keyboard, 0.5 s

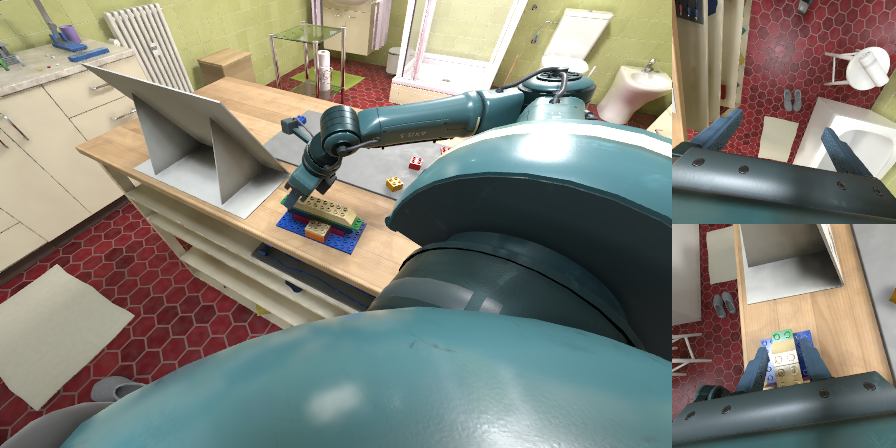R -90 390 418, -47 86 22, 42 0 91, 45. L -592 144 134, 0 100 0, -46 0 -89, 110. Base. Head -48 49. Camera 461, 0 76 65, 100 0 0

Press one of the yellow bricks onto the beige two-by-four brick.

R> d18 r33 w8 k2 e3 l3 z3
